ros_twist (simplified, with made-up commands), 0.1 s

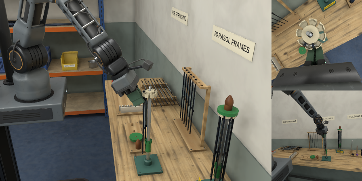R 448 -295 265, 50 -21 -84, -38 -93 1, 2. Camera 296 -1070 654, 17 90 -41, 98 -18 0

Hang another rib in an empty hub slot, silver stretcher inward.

twist: {linear: {x: 0.001, y: 0.013, z: 0.003}, angular: {x: -0.02, y: -0.01, z: -0.38}}
gripper: {position: 0.012}
